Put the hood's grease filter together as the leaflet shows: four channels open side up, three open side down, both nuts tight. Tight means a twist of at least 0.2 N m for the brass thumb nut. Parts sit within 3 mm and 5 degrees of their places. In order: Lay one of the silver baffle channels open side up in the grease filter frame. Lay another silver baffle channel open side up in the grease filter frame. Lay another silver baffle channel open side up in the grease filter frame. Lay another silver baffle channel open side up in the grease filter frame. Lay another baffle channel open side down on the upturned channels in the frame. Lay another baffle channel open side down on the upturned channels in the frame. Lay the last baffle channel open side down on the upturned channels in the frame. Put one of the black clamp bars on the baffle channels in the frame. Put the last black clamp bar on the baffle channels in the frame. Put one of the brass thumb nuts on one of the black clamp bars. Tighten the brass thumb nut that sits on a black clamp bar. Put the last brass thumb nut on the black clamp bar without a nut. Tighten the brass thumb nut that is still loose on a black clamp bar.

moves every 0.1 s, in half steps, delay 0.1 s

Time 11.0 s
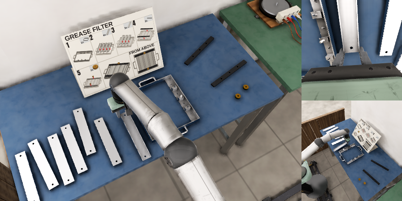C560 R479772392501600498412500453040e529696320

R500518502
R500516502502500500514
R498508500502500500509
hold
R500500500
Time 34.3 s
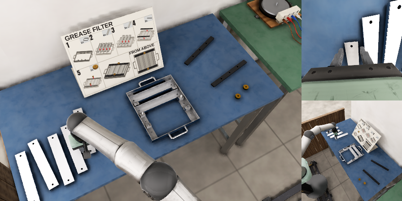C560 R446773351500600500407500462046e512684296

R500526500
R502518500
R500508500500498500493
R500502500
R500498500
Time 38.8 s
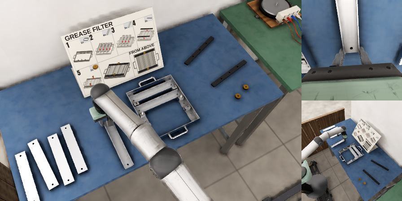C560 R462775383500600499412500453040e518703314

R498514500500500500515
R500506500500500500509
hold
hold
R500500498
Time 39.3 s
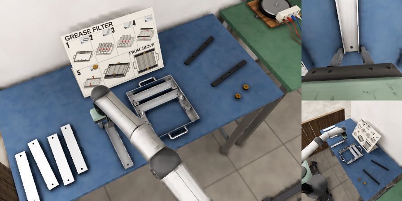C560 R462778383500600499412500453049e518704314

R505500489
R514500475
R527498449
R537498428
R546498415
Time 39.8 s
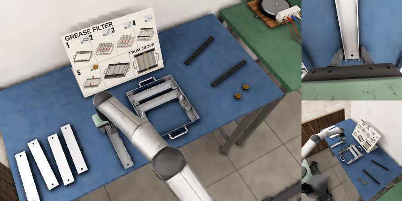C560 R466778375500600500412500453049e520692310

R548498413
R546498415
R541500422
R532500441
R520500462
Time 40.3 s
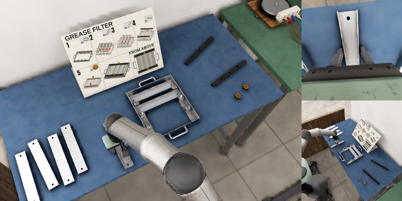C560 R478777352499600500412500453049e527669297

R508500483
R502500496
hold
hold
R502500500500500500460
R500500500500500500460
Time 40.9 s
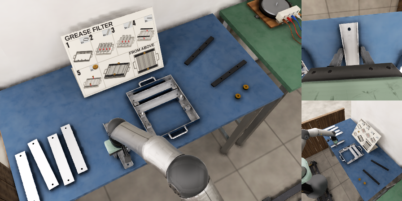C560 R479777349500600500412500453049e528665295

R500500500500500500461
hold
R500498500
R500486500500504500500
R500468502500510500500
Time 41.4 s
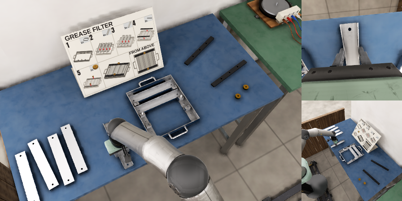C560 R479777349500600499411500454039e528665295

R505442506500522500500
R514426517500534500500
R534442541500552500500
R552470563500566500500
R562492574500574500500
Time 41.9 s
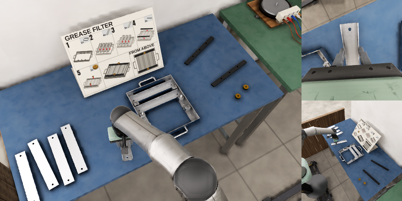C560 R485763355500600500401500486039e532660291

R566498576500574500500
R566502578502572500500
R566502578502572500500
R566502576500572500500
R564502574500570500500
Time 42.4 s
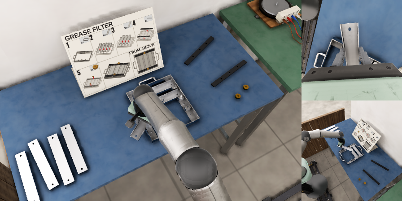C560 R503762376500600500416500554039e534665299

R557506567502562500500
R545510554502552500500
R532510537500536500500
R518508522500520500500
R509504511500510500500
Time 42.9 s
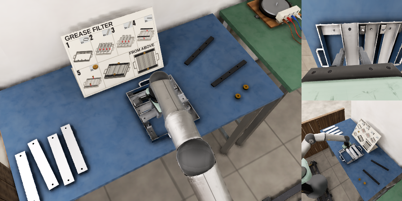C560 R515765391500600500450500587039e535673309

R505500506500506500500
R502500502
hold
hold
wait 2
R500514500502500498500
